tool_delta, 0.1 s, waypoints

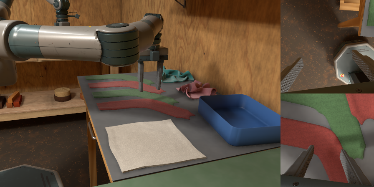R 49 330 948, 0 100 0, 93 0 37, 68. L -437 277 1420, 0 100 0, 51 0 -86, 128. Base. Camera 1203, 1 35 94, 100 -3 0

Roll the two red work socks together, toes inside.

R462521509500500522495 L500500500 B500500501
